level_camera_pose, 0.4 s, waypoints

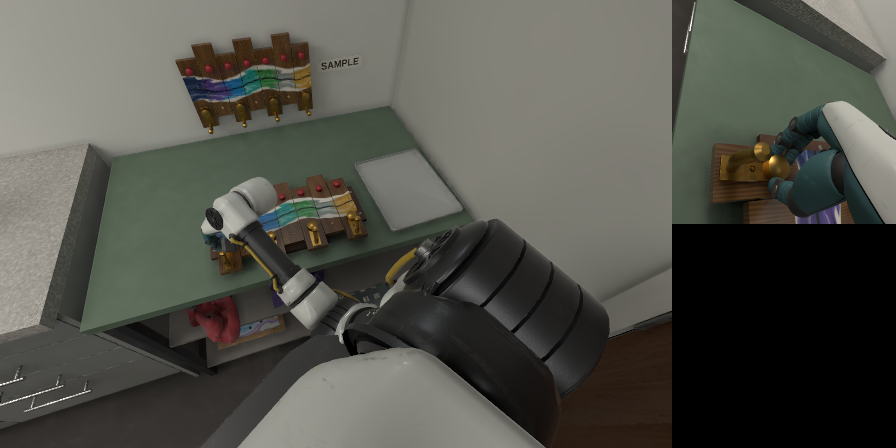R -276 634 391, -4 100 1, -98 -4 19, 18, tips 12 31 124, 25 63 125, 7 63 125, -10 43 56, -22 42 51. Base. Head -48 54. Camera 685, 0 81 59, 100 0 0
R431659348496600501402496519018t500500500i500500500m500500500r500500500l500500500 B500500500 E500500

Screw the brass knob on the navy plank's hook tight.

R431658348496600502405496530003t515533485i497483494m498484492
